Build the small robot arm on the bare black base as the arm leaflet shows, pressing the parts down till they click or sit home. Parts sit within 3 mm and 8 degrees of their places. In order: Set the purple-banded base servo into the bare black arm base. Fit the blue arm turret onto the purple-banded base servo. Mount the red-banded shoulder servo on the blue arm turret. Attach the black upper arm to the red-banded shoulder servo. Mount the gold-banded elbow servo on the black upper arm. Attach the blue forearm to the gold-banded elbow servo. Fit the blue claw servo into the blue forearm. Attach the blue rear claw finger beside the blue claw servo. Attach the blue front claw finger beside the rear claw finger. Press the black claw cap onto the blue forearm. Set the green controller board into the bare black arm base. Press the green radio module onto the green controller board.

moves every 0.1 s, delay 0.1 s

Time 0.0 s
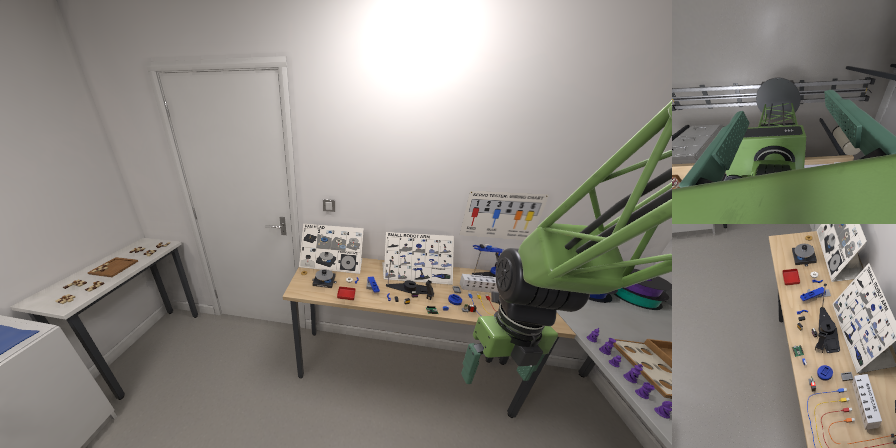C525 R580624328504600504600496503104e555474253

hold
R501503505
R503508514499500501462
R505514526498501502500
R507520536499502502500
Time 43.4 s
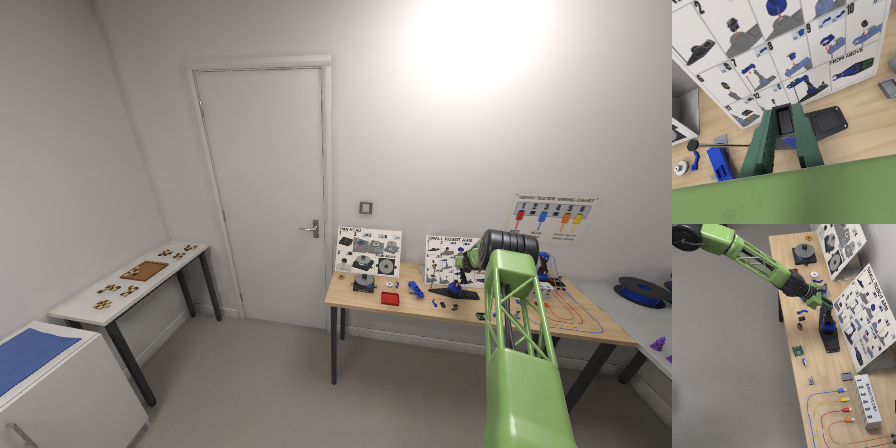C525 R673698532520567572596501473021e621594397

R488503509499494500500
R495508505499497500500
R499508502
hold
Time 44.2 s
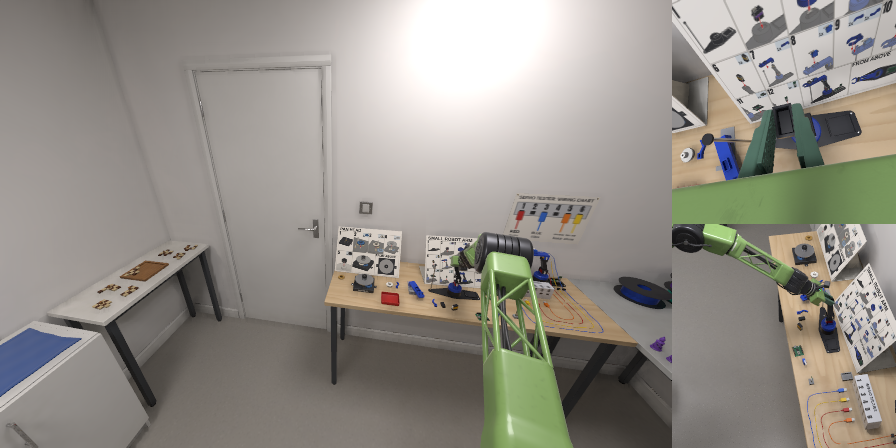C525 R669700535514568572598500481021e620598399

R500502500
R500504500
R500506500
R500505500
R500504500
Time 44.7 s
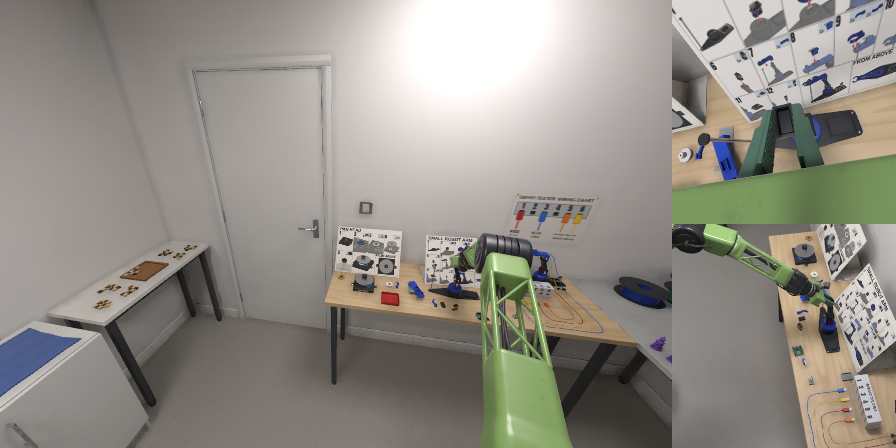C525 R669702535514568572598500481021e620599399

R500505500
R500505500
R500505500
R500505500
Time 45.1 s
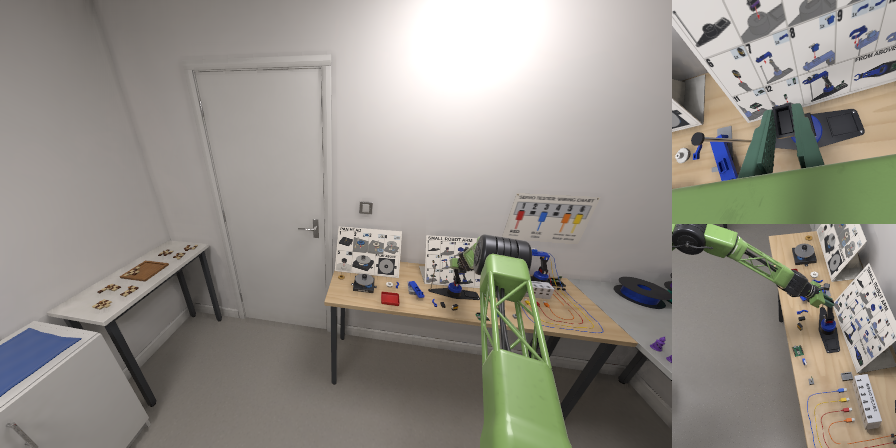C525 R669704535514568572598500481021e620600400

R500505500
R500506500
R500506500
R500505500
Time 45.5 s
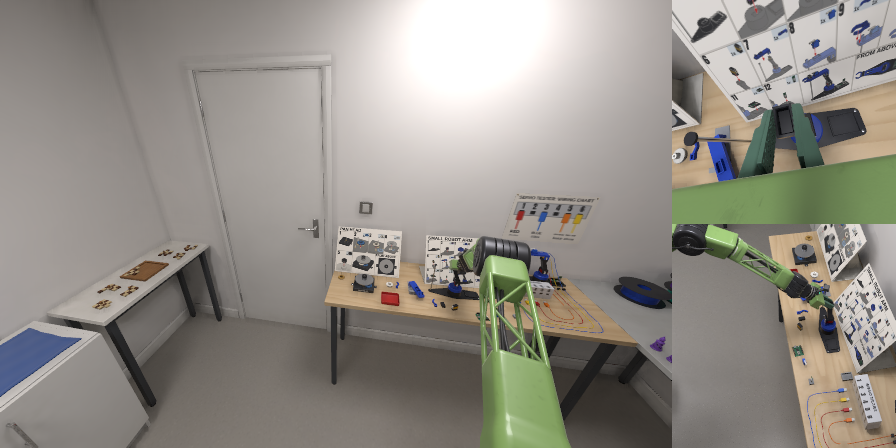C525 R669706535514568572598500481021e621602400

R500505500
R500505500
R500506500
R500506500
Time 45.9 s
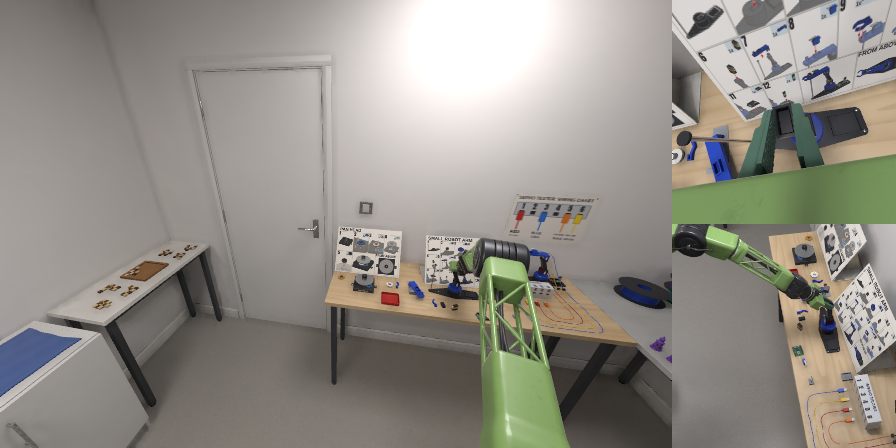C525 R669708535514568572598500481021e621603400

hold
hold
R501503500
R501500500500499500514
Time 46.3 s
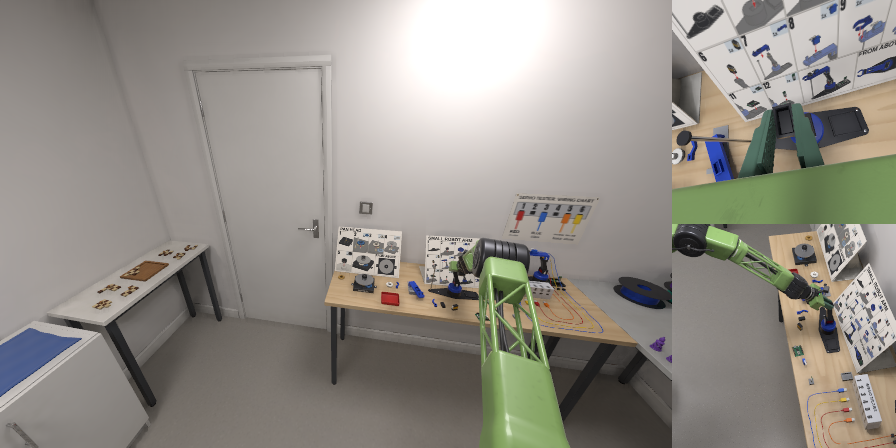C525 R669708535514568572598501481021e621603401

R500500500500499500508
hold
hold
hold
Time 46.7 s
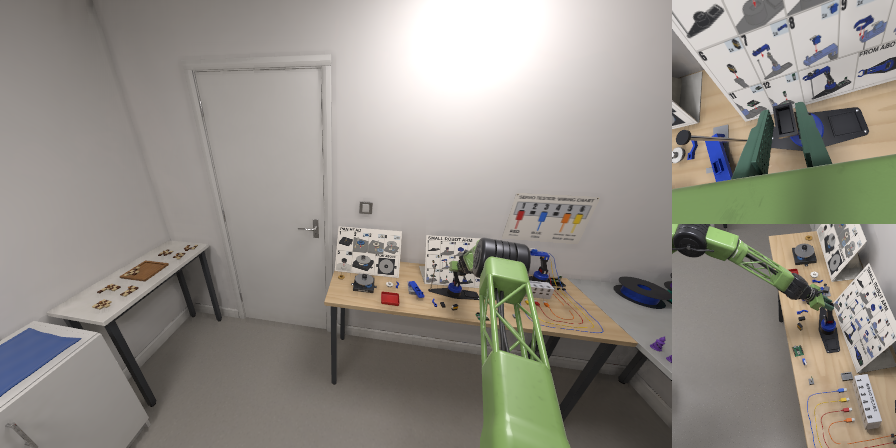C525 R669708535513568572598501482030e621603400

R500499500
R500499499
R500499499
hold
hold
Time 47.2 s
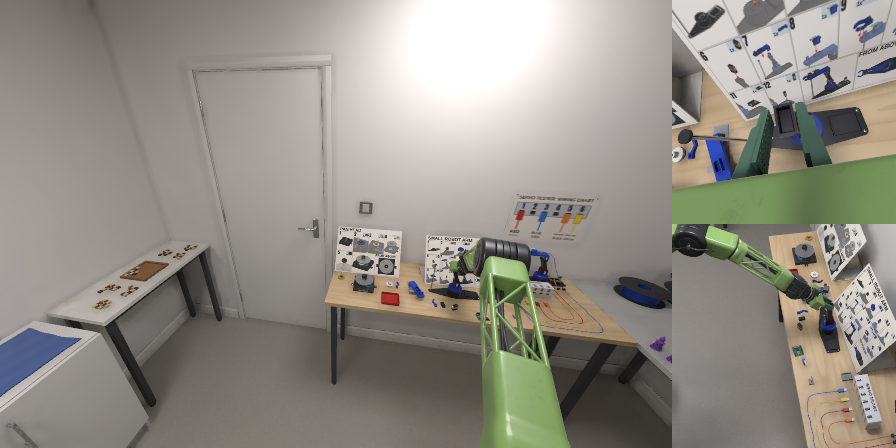C525 R669707535513568572598501482030e621603400

R500497500
R500492500
R500487500501502500500
R500484498501504500520
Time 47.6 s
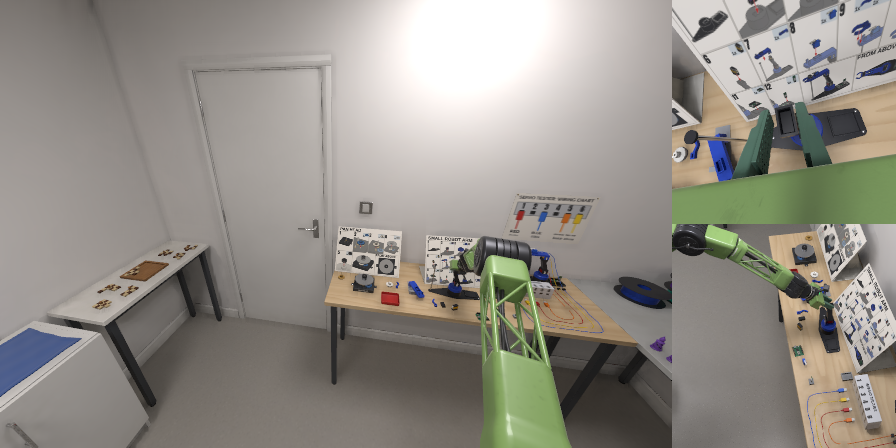C525 R669704535514568572598501481030e620600400

R499483490501508502500
R497485480501513503500
R495492472500516503500
R494499468498517504500
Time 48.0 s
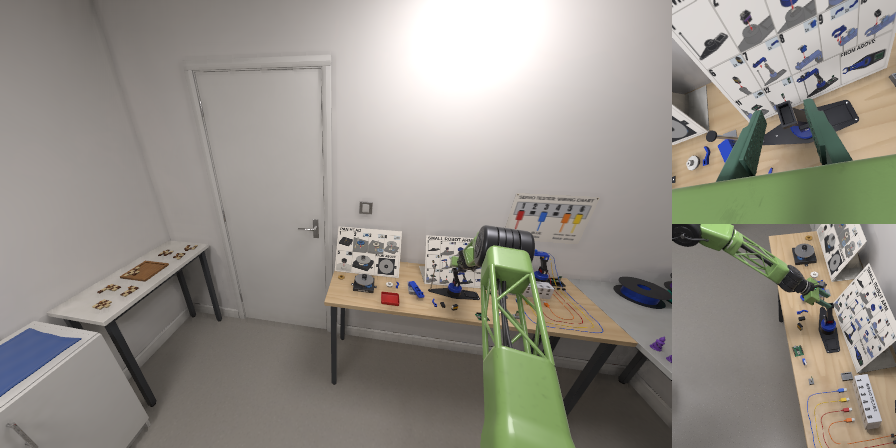C525 R668698529522567571594504467050e618592398

R495502466497517504500
R495504465497518503500
R495511467496518502500
R495520471496517501500
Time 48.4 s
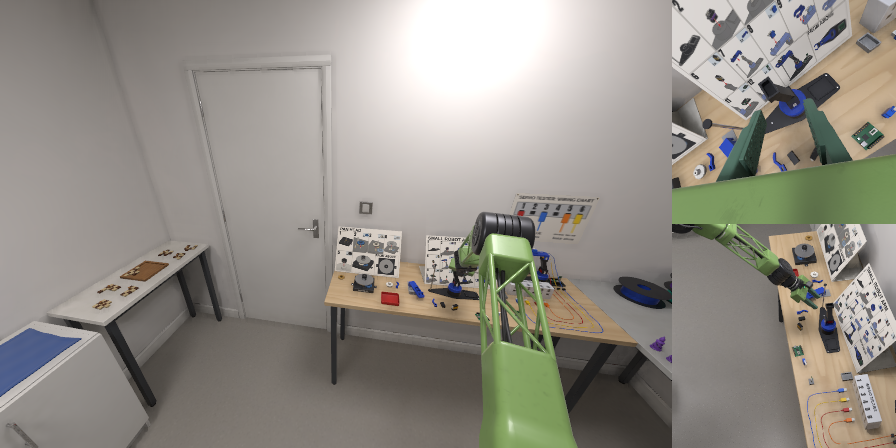C525 R666700514537571559580507441050e611579396

R496526477496518501500
R497529481496518501500
R498532485496518501500
R499533488496518501500
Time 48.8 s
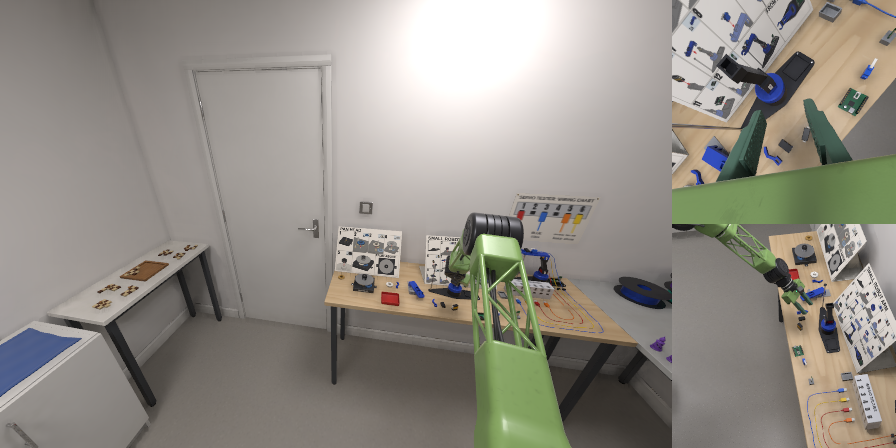C525 R665710506548574546564505424050e607581398

R499533490496517501500
R499532490497517501500
R499530492497517501500
R499528492497515501500
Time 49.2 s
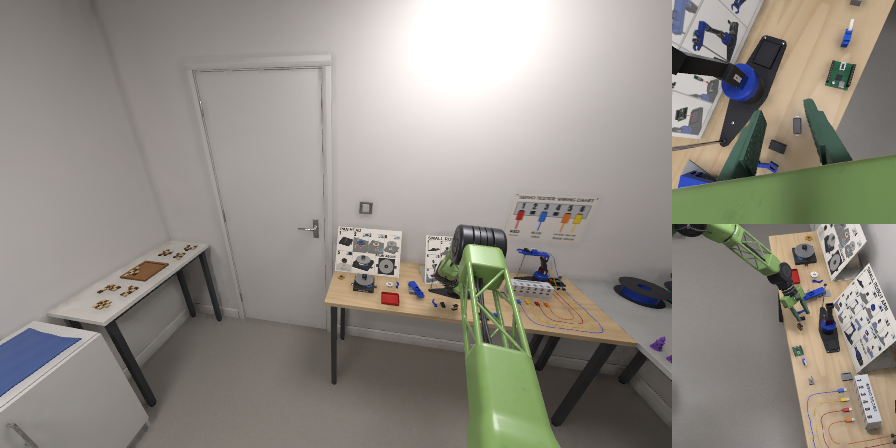C525 R664724501556577528542502409050e604593404

R499522494498511501500
R499515495499507500500
R499508497499504500500
hold
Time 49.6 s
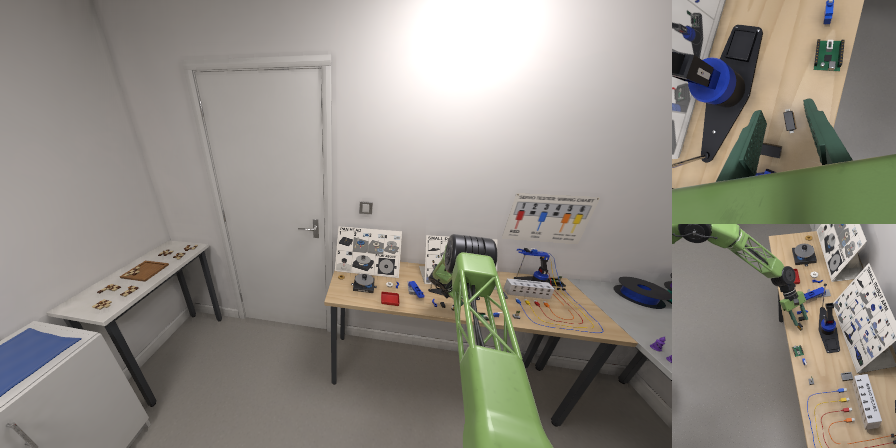C525 R664733499559579518528500404050e602603407

R501499500
hold
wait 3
R501500500
hold
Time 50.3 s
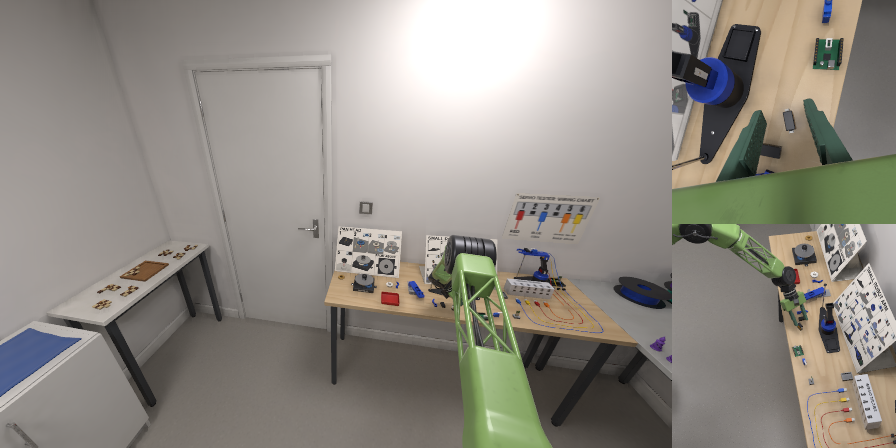C525 R664733499559579517528500404050e602604407

hold
hold
R500503500500500500473
R500506500
R500511500
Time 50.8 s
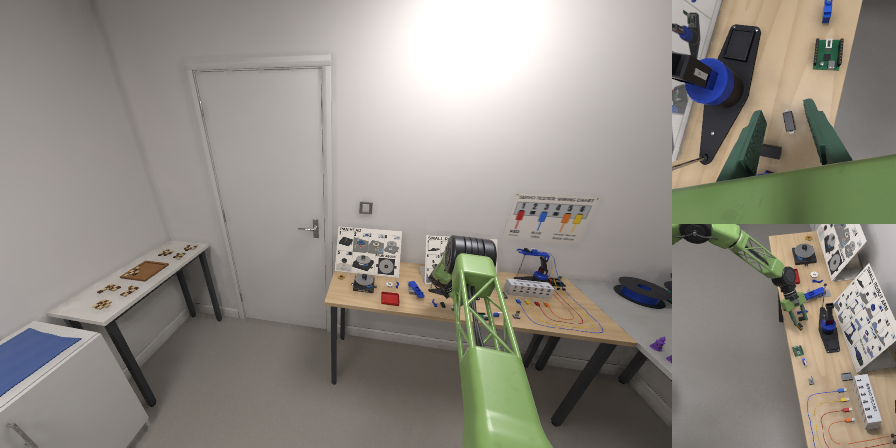C525 R664733499559579517528500404047e602604408

R500515499500501500500
R500518499
R500518500
R500512500
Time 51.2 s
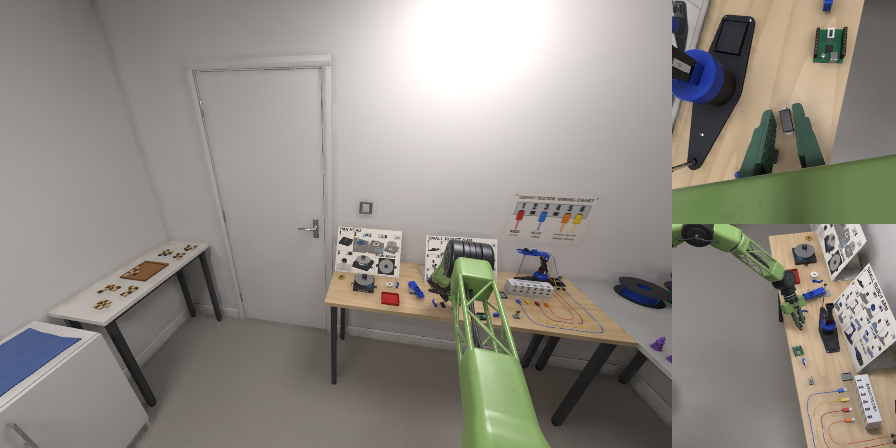C525 R664739498559579516527500404023e603609409

R500507500
R500504500
hold
hold
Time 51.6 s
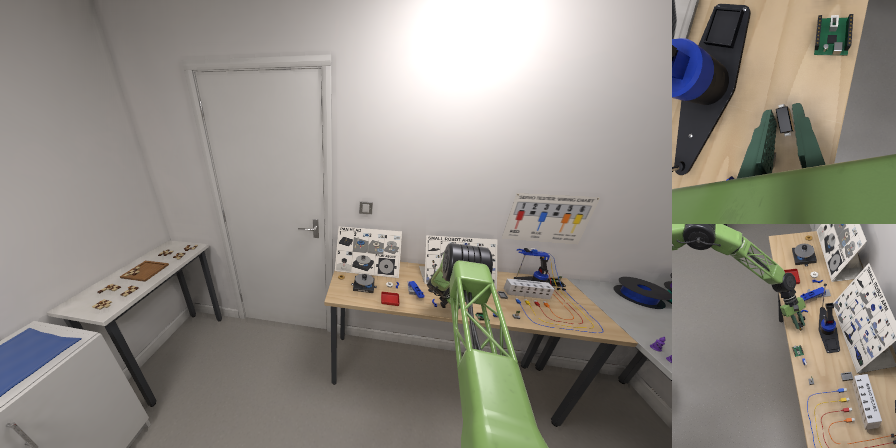C525 R664743499559579517527500404023e603613409

R500499500500500500477
hold
hold
hold
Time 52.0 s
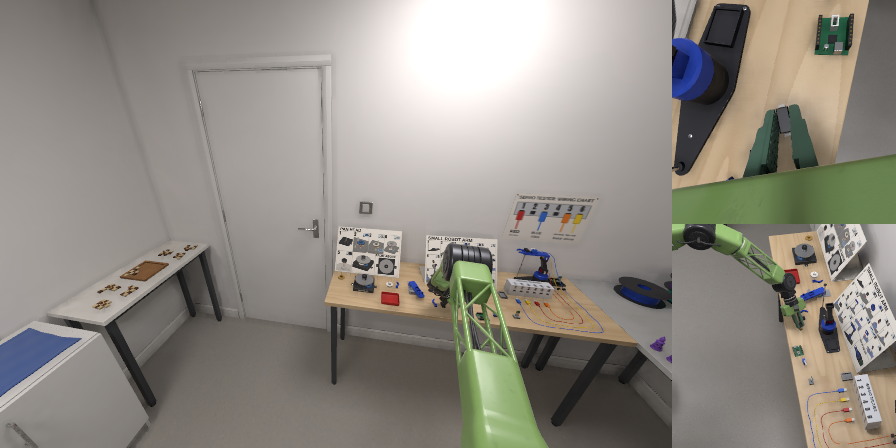C525 R664743499559579517527500404014e603613409

hold
hold
hold
hold
R500497500
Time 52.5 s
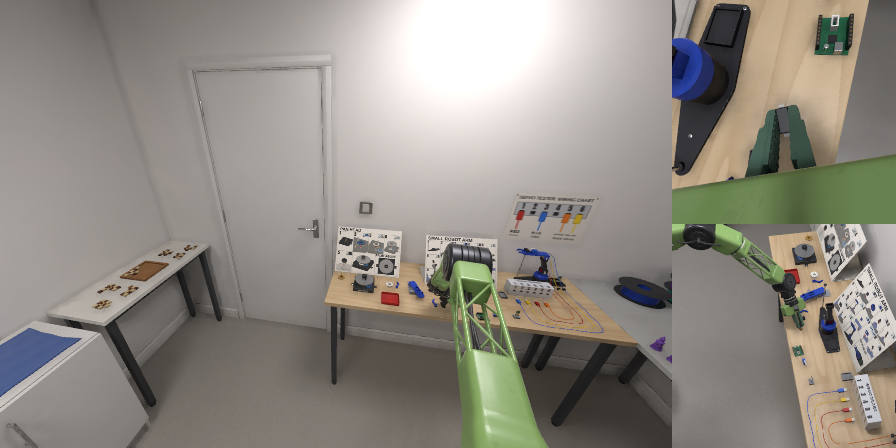C525 R664743499559579517527500404013e603613409

R500492500501499500500
R500486500501497499500
R500480502502494499500
R501473504503490499500
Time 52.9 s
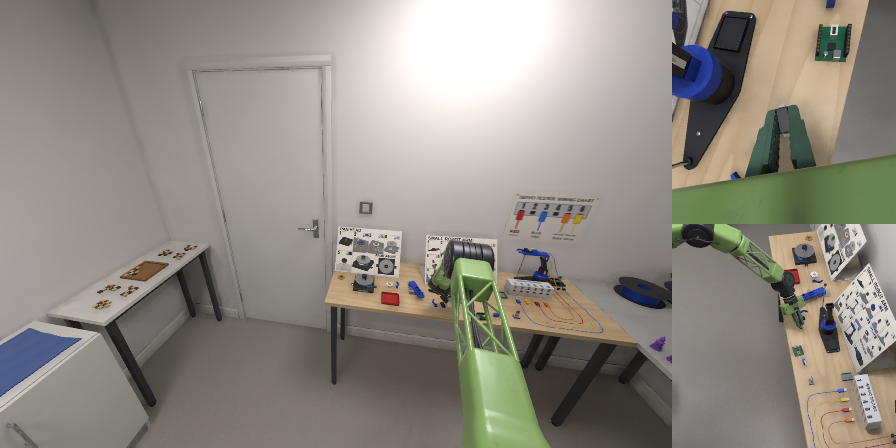C525 R664739499559578519530501405013e603609409

R501467506505486499500
R500465507505483500500
R500465508505482501500
R500464508505483502500
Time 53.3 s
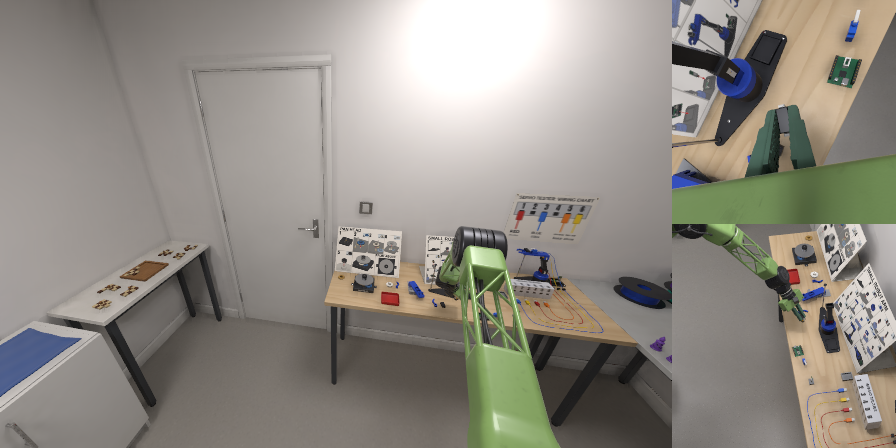C525 R665725502554576537550506414013e605595404

R500464508504483502500
R500464509504482502500
R500464510503482503500
R501463511502482503500
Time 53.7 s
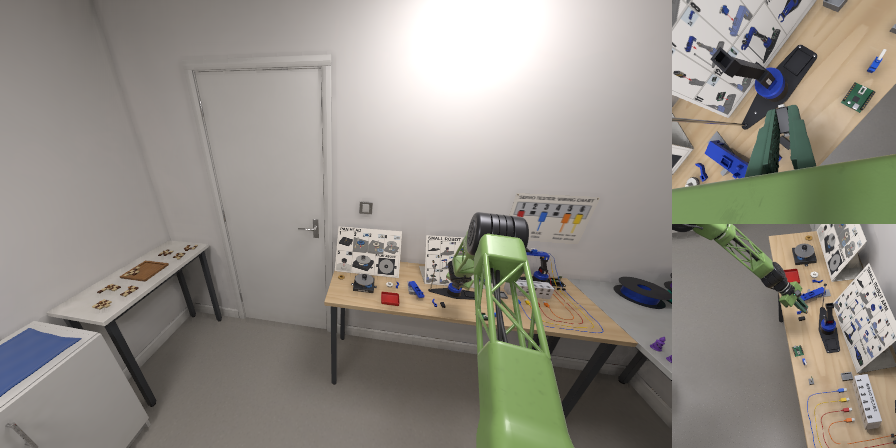C525 R664709505540574554571513430013e610581397

R502464515502483502500
R502472519501484500500
R504479523500486499500
R504484526500487499500
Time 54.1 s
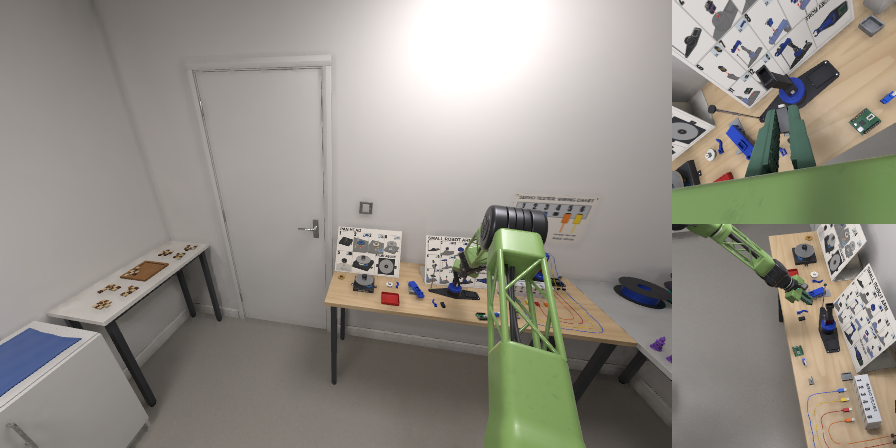C525 R665696512524574563585515450013e615574391

R505490532498486498500
R505497537497485496500
R506503539497485494500
R506504536497486493500
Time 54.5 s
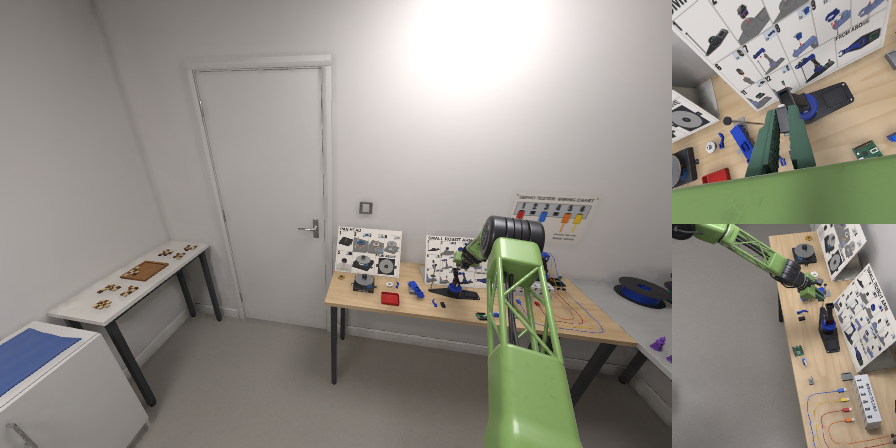C525 R667693525514575564595509469013e618582394

R505510524496490494500
R502516512496494496500
R500514505497497498500
R500510501
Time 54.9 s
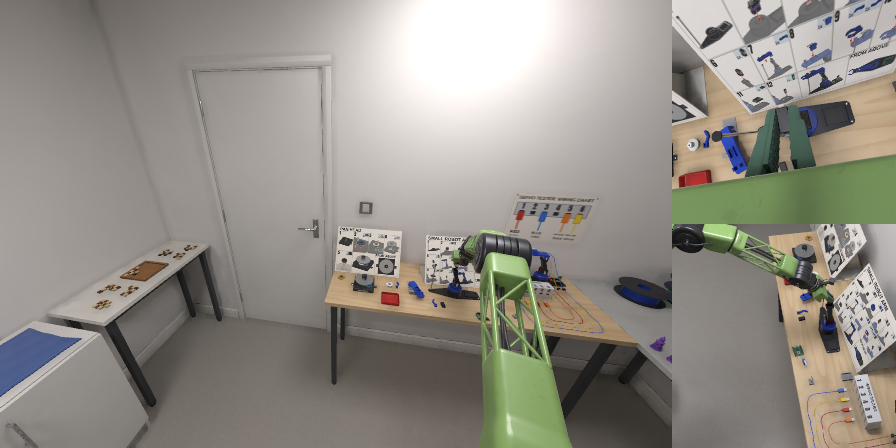C525 R669697534511578561598501482013e620598399

R500505500
hold
hold
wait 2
R500502500
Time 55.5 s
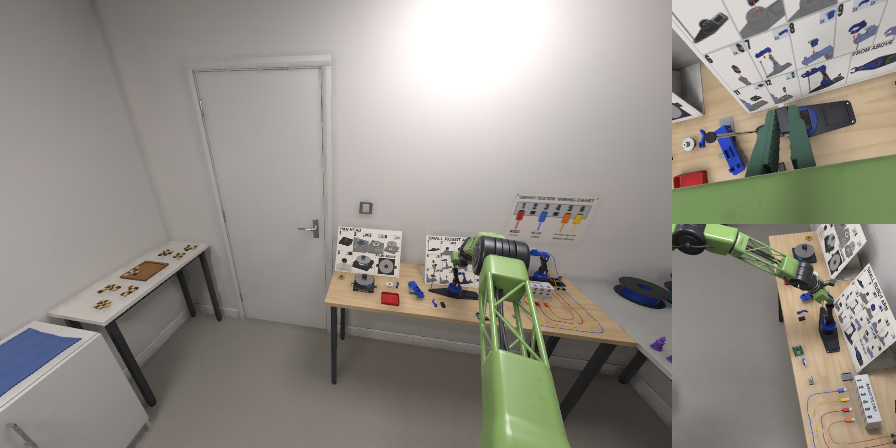C525 R669699535511579561598500482013e620601400

R500504499500499499500
R500505499
R500505500500500500500
R500506500
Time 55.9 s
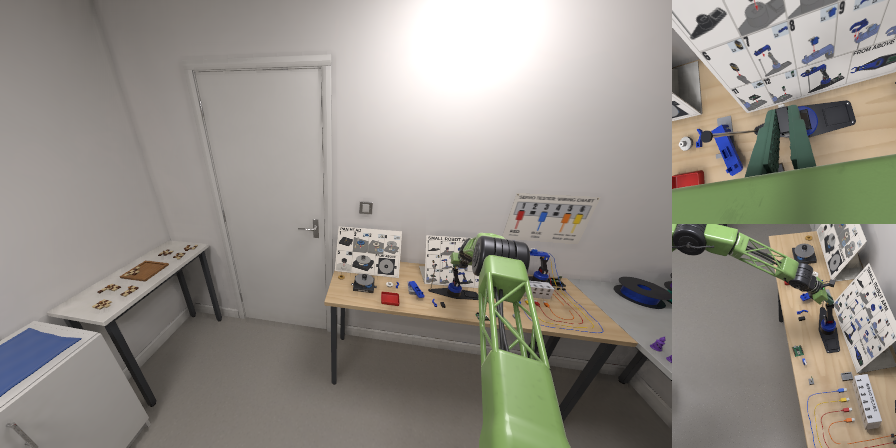C525 R669701534511579561598500483013e620602400

R500506500
R500504500
R500504500
R500505500
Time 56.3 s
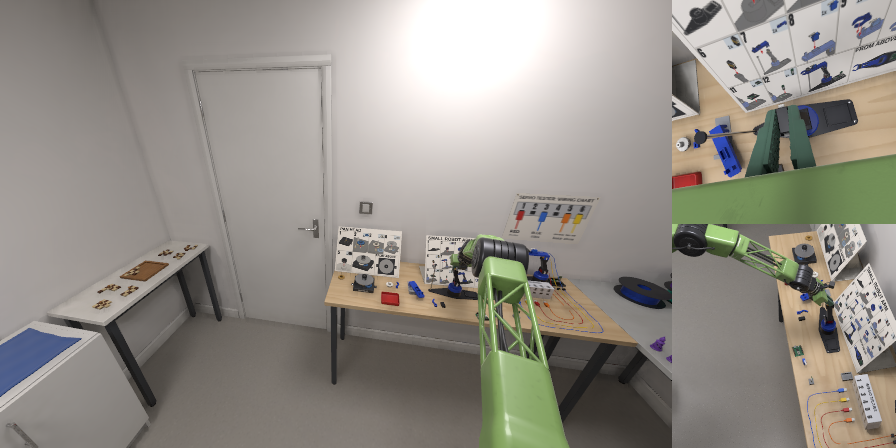C525 R669703534511579561598500482013e620603401

R500505500
R500505500
R500507500
hold
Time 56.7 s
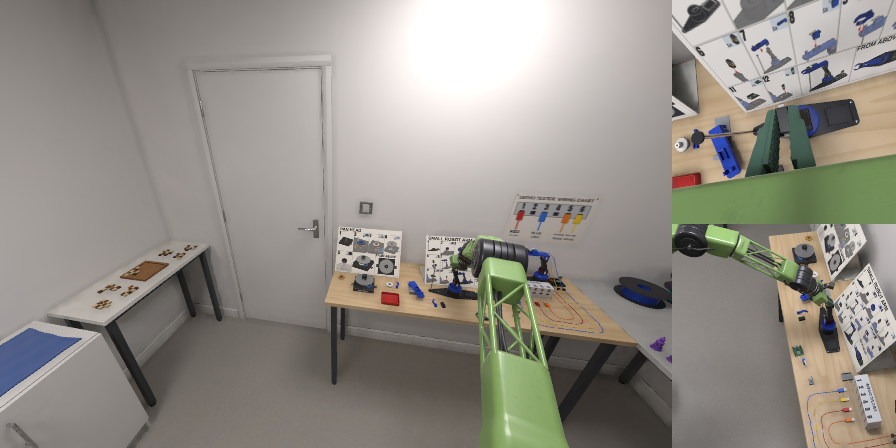C525 R669704535511579561598500482013e620604401

hold
hold
R501503500
R501500500499500500514
R501500500499500500508
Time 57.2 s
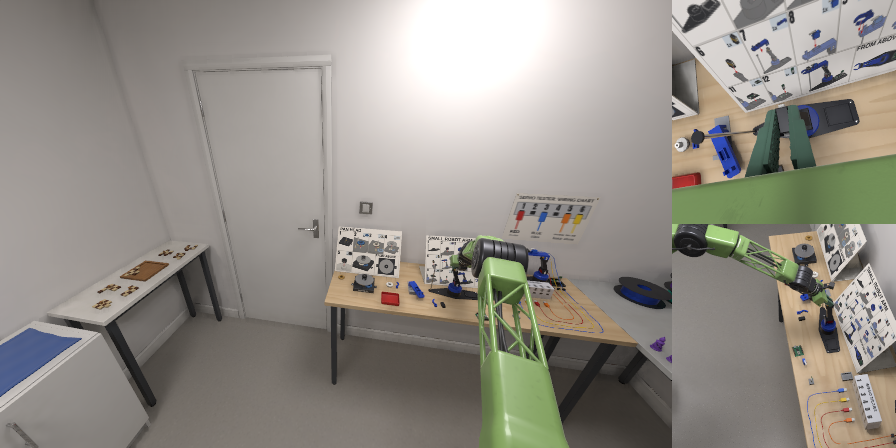C525 R669704534511579561598500482013e620604401

R500500500
hold
hold
R500499500
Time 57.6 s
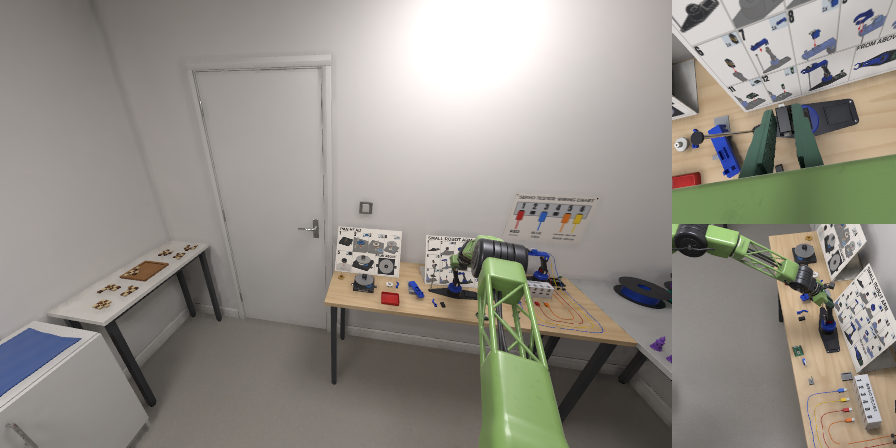C525 R669704534511579560598500482021e620604401

R500499499
R500499499
hold
hold
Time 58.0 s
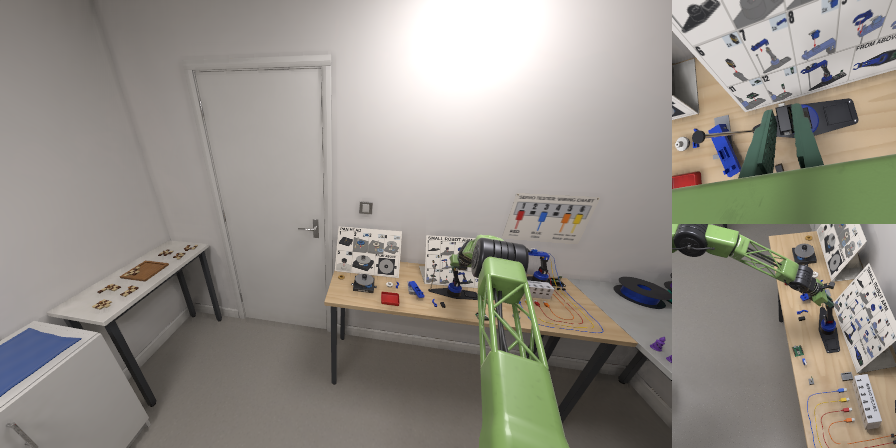C525 R669704534511579560598500482021e620604401

R500496500
R500491500
R500485500
R499483497500499500540
R497483484500498500540
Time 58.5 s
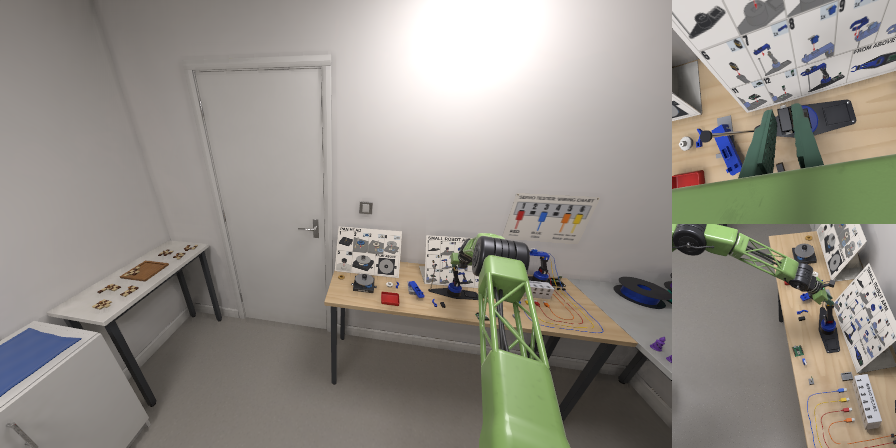C525 R669699534511579560598500483021e620599399

R492487473501496500540
R478501472501495500534
R465518480500494500500
R456527493500494500500
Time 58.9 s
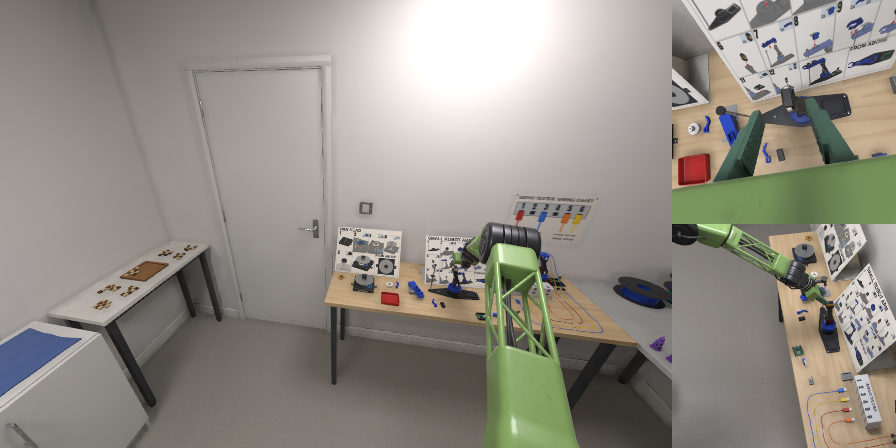C525 R664696525508578562599500488061e619587396

R454529501501494500500
R453531506501494500500
R454531508500494500500
R453529509500494500500
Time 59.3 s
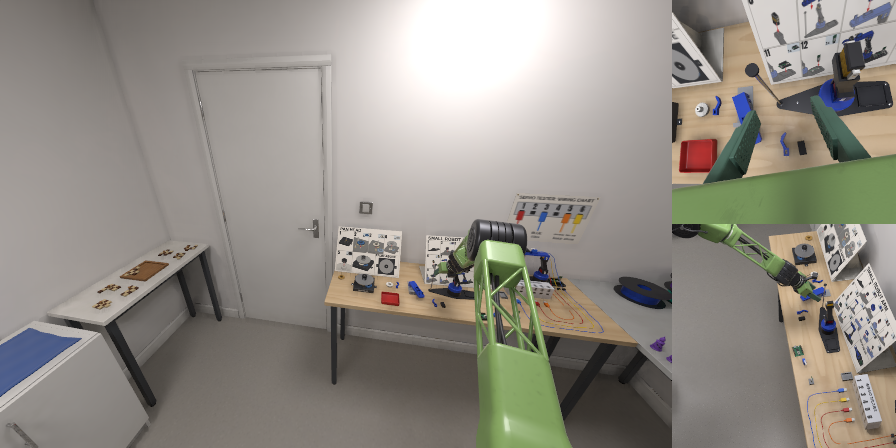C525 R644708524503577563600499497067e611588399

R454529510501494500500
R456529515501494501500
R460528522501494501500
R472521532501494500500
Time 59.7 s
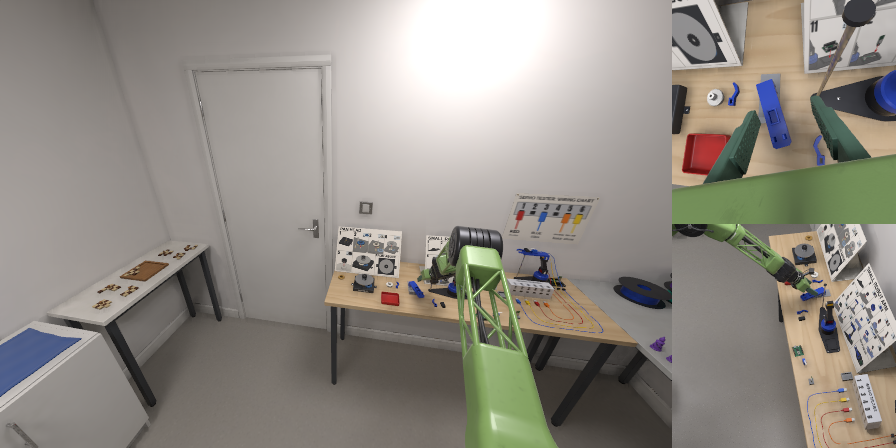C525 R624721529497577564600500506067e601597406

R484514538501495500500
R495507534501496500500
R501502525
R503499513501499500500
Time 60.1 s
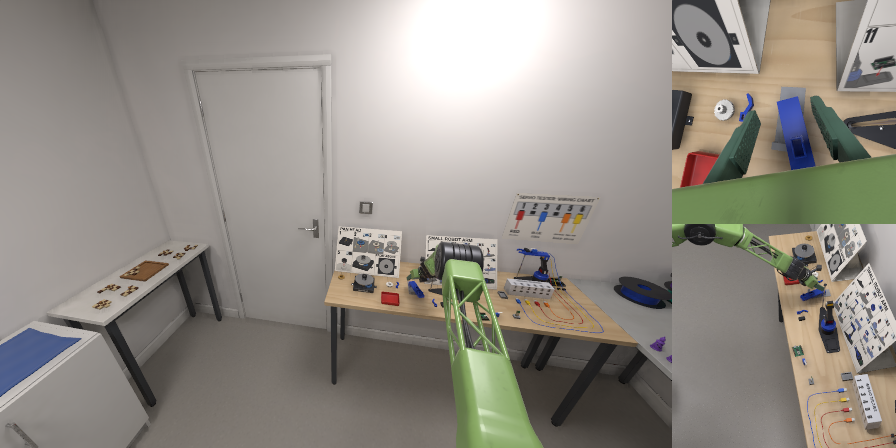C525 R616728543492576564599500514067e597614411

R501500505
hold
hold
R500502500500500500479
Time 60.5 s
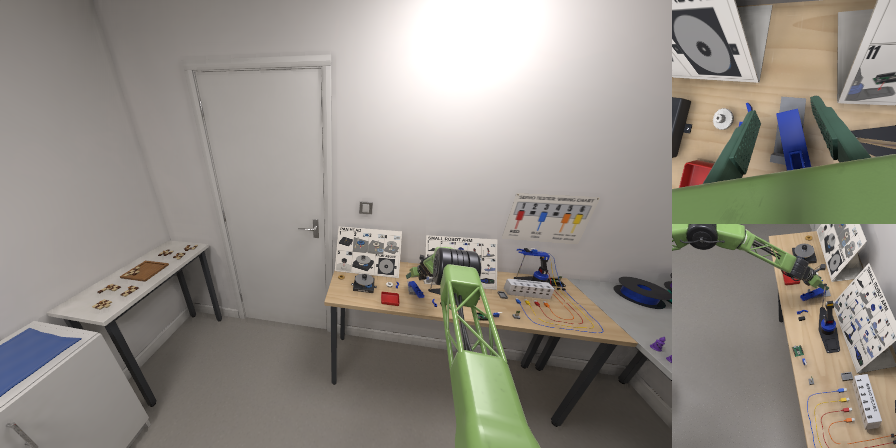C525 R616728547491576564599499514067e597618412

R500504500
R500509501
R500512501501500501500
R500515500
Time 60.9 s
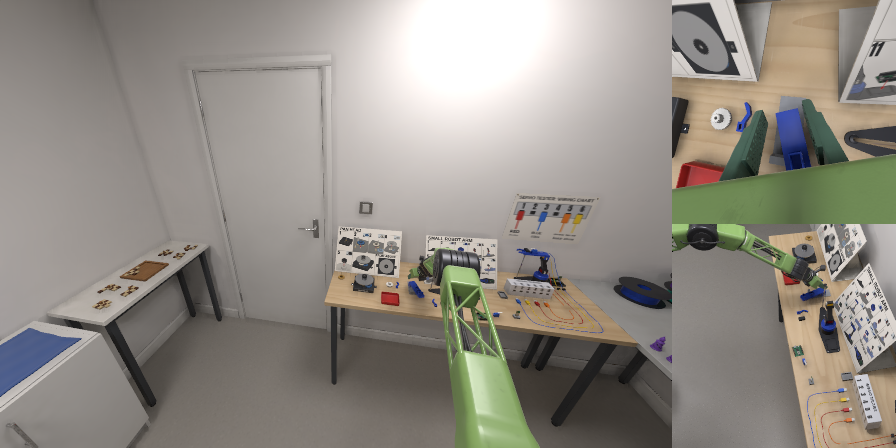C525 R616730547491576564599499514046e597620412

R500517500
R500517500
R500515500
R500509500
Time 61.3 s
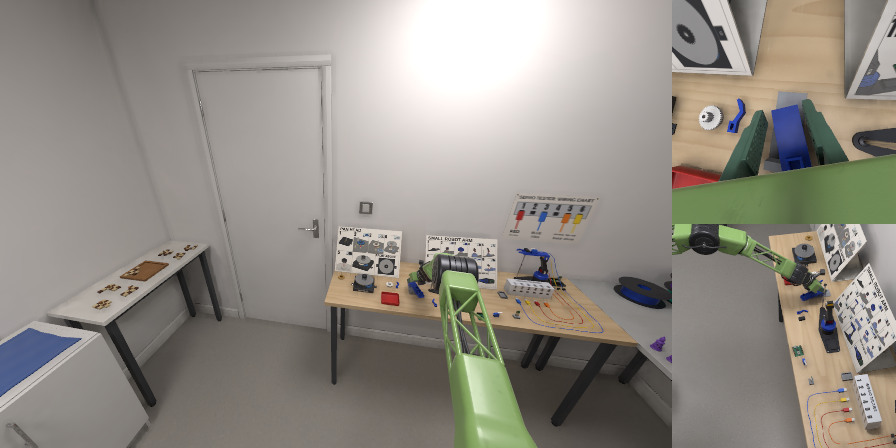C525 R616737547490575565599500515046e597626413

R500506500
hold
hold
R500500500500500500460
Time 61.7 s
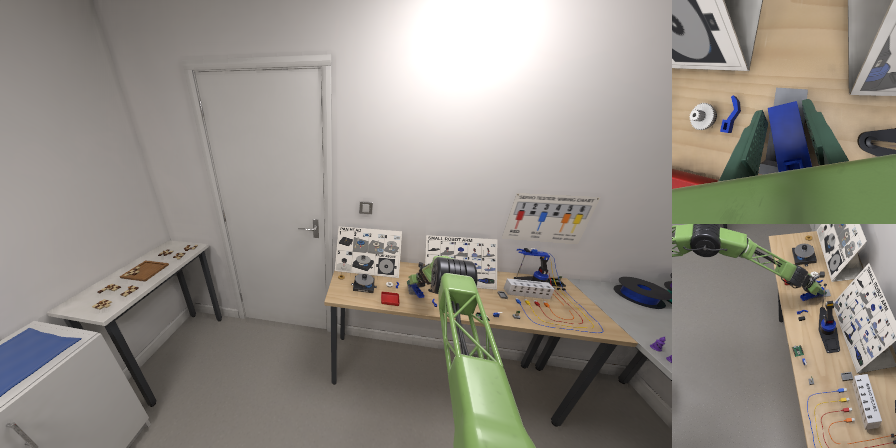C525 R616740547490575565599500514046e597628413

R500500500500500500460
R500500500500500500460
R500500500500500500490
R500500500500500500490
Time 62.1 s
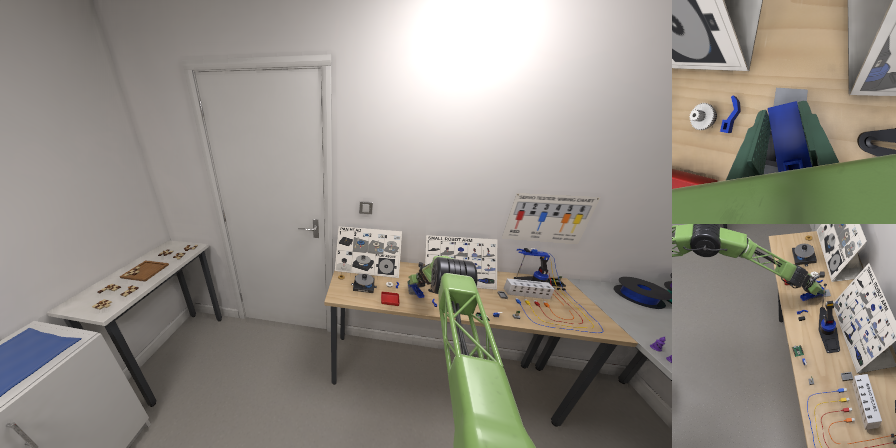C525 R616740547490575565599500514036e597628413

R500500500500500500490
hold
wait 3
R500497500
R500493500
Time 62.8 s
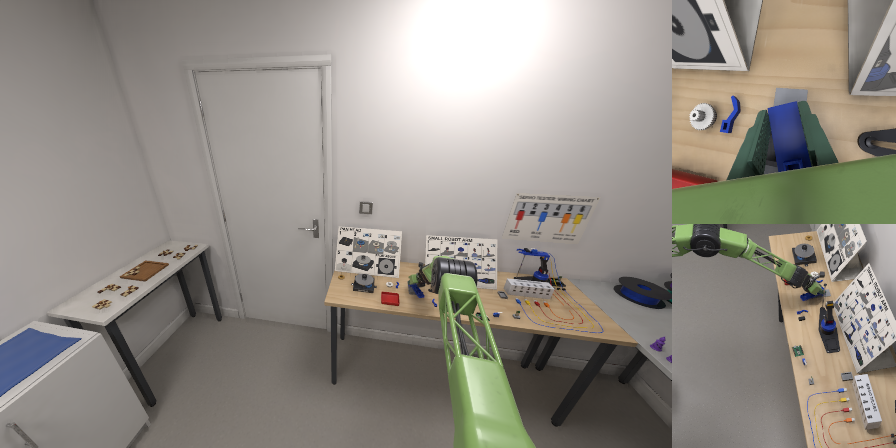C525 R616740547490575565599500514036e597628413

R500488500
R501485499501501500500
R503482497501505500500
R505483494501511500500
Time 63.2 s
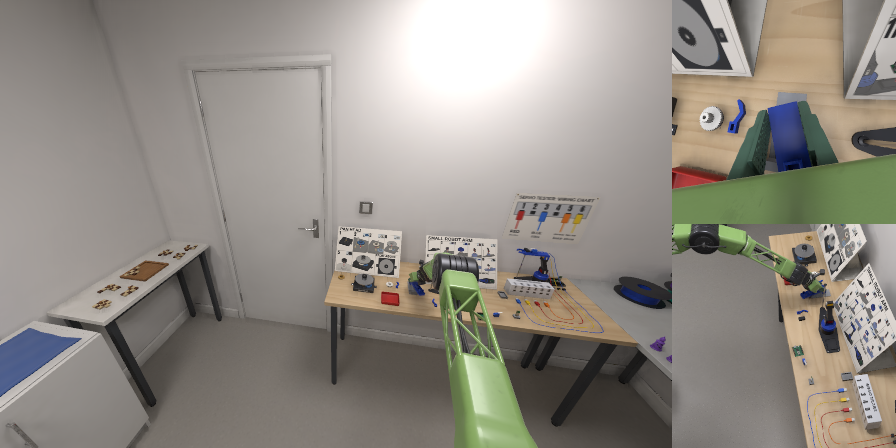C525 R616735547491575566599500513036e597624413

R508489490501515500500
R512494487501517500500
R513498485501517500500
R513499484501517499500
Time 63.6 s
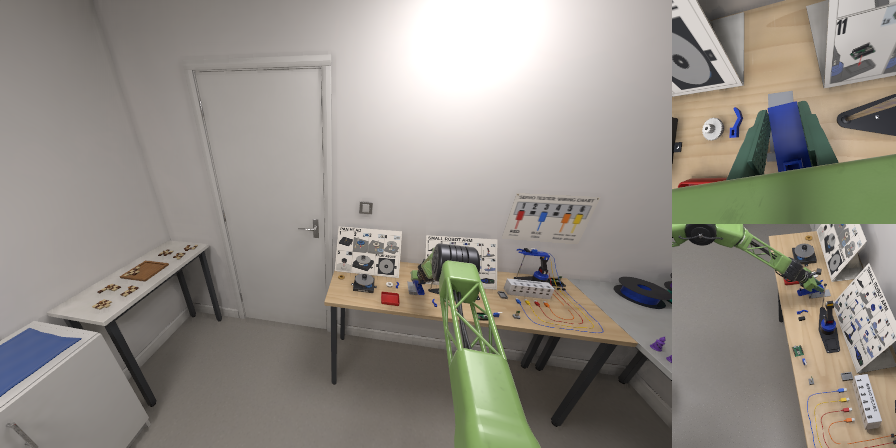C525 R621730543506573568600501490036e595614412

R513502483501518499500
R514503483502518499500
R514503483503518498500
R514504483503517498500
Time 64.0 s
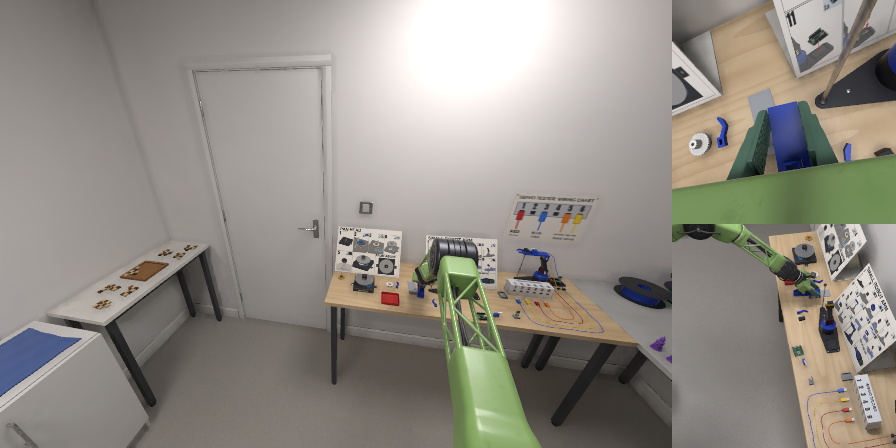C525 R627731536525571566594500465036e592609411

R513506483504517497500
R513509484504517497500
R509512489504515497500
R506514493504513497500
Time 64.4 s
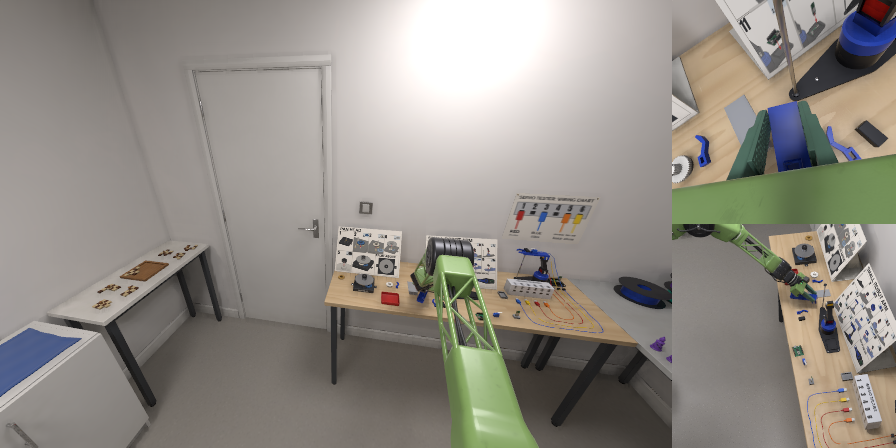C525 R632734529543566562582500443036e589608412

R503512496502508498500
R501508498
hold
R500502501
